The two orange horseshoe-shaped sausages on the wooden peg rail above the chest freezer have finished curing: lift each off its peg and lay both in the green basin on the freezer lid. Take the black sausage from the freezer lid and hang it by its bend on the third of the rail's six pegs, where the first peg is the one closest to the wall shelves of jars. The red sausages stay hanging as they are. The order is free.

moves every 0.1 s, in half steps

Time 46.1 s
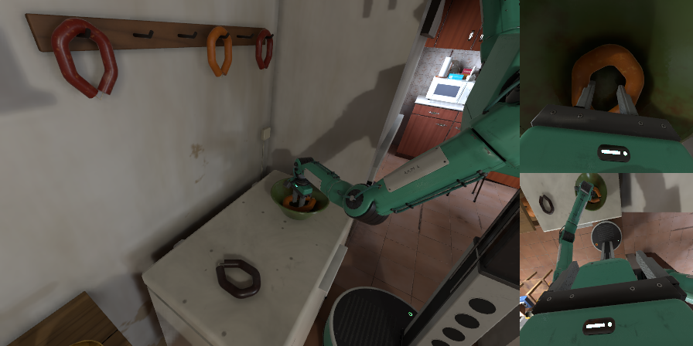C532 R617467452500600499556501583110e688436505 L553679464500600500456500590043e581603377

L502502499500500500490
L502502499500500500490
L502500499500500500490
L502496499500500500491
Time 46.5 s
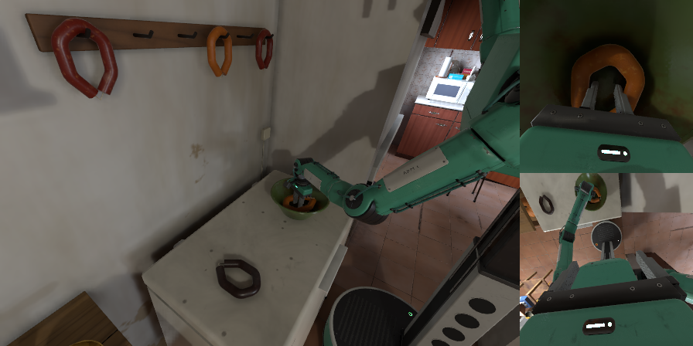C532 R617467452500600499556501583110e688437505 L553679464500600500456500590025e581603378

hold
hold
hold
hold
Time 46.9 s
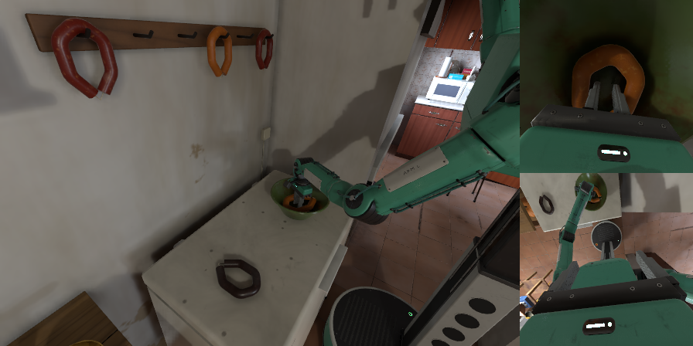C532 R617467452500600499556501583110e688436505 L553679464500600500456500590024e581603378

L500480497
L500460497
L502434496
L501416494500498500494
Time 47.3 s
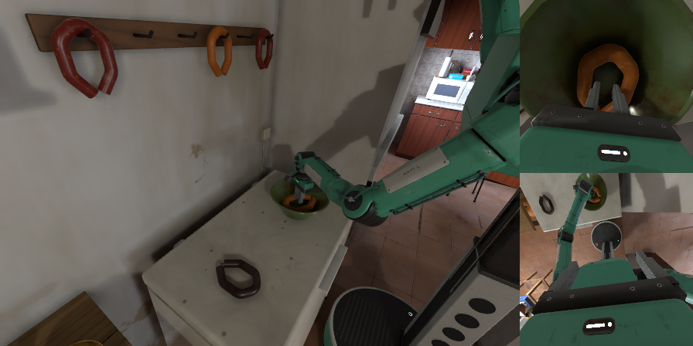C532 R617467452500600499556501583110e688436505 L553669464500600500456500590024e579602375

L491400480500488500500
L477398460500472500500
L463422438500458500500
L455454422499448498500
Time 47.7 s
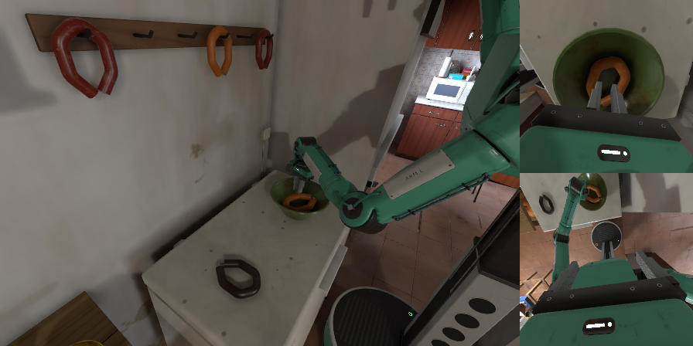C532 R617467452500600499556501583110e688436505 L547651455499600500437499578018e575602367

L449484414499444498500e505512445
L447498415500444500500e509514447
L449508414500444500500e510512449
L449512414500444500500
